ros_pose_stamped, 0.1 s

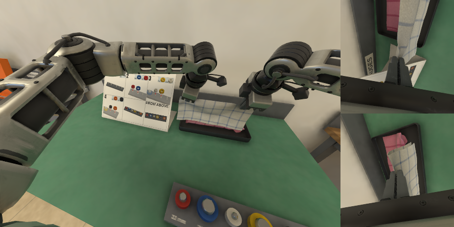R 560 -130 194, 52 2 -85, -85 -3 -52, 2. L 556 83 193, 51 19 -84, -86 8 -51, 2. Base. Camera 123 26 428, 77 24 -59, 30 -95 0
right_pose: {position: {x: 0.5604, y: -0.1302, z: 0.1939}, orientation: {x: -0.691, y: 0.670, z: -0.188, w: 0.193}}
right_gripper: {position: 0.0021}
left_pose: {position: {x: 0.5559, y: 0.0830, z: 0.1933}, orientation: {x: -0.667, y: 0.688, z: -0.114, w: 0.262}}
left_gripper: {position: 0.0024}
base: {forward: 0.0000, left: 0.0000, turn_left: 0.000}

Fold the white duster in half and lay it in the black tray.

right_pose: {position: {x: 0.6172, y: -0.1466, z: 0.1906}, orientation: {x: -0.690, y: 0.649, z: -0.219, w: 0.233}}
right_gripper: {position: 0.0000}
left_pose: {position: {x: 0.6076, y: 0.0687, z: 0.1903}, orientation: {x: -0.661, y: 0.671, z: -0.148, w: 0.301}}
left_gripper: {position: 0.0057}
